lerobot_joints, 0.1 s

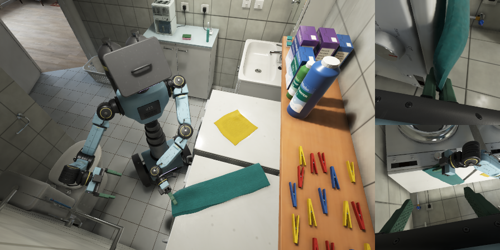R joints 33 45 11 107 91 -98 -28, 455 -321 1065, 44 70 -57, -85 53 1, 100. L joints 63 -12 -96 56 -14 -76 9, 613 -92 863, 97 12 -20, 21 -4 98, 7. Torso joints 235. Camera 901 -129 1975, -53 26 -81, 47 88 -3
{"right_j1.pos": 32.7, "right_j2.pos": 44.6, "right_j3.pos": 10.9, "right_j4.pos": 107.4, "right_j5.pos": 91.1, "right_j6.pos": -97.5, "right_j7.pos": -27.8, "right_grip.pos": 91, "left_j1.pos": 63.0, "left_j2.pos": -11.7, "left_j3.pos": -95.8, "left_j4.pos": 55.5, "left_j5.pos": -13.7, "left_j6.pos": -76.2, "left_j7.pos": 8.8, "left_grip.pos": 7, "t1.pos": 235.4}

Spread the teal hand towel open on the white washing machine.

{"right_j1.pos": 32.7, "right_j2.pos": 44.6, "right_j3.pos": 10.9, "right_j4.pos": 107.4, "right_j5.pos": 91.1, "right_j6.pos": -97.5, "right_j7.pos": -27.8, "right_grip.pos": 91, "left_j1.pos": 63.2, "left_j2.pos": -11.6, "left_j3.pos": -95.6, "left_j4.pos": 55.7, "left_j5.pos": -13.7, "left_j6.pos": -76.3, "left_j7.pos": 8.6, "left_grip.pos": 4, "t1.pos": 235.4}
